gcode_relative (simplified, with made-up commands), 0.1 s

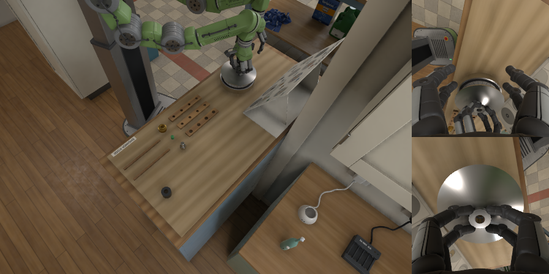R 537 28 964, -1 -3 -100, -77 64 -1, 19, tips 19 -18 131, 18 17 131, -18 16 130, -18 -17 131. L 537 169 994, 0 -14 -99, 100 0 0, 91, tips 18 54 147, 18 -53 147, -18 -54 147, -18 54 146. Base. Camera 725 -828 1835, -18 46 -87, 92 40 2

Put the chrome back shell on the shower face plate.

T1 G91 G1 X-0.2 Y-0.1 Z-2.7 A0.0 B0.0 C0.0 S4.4
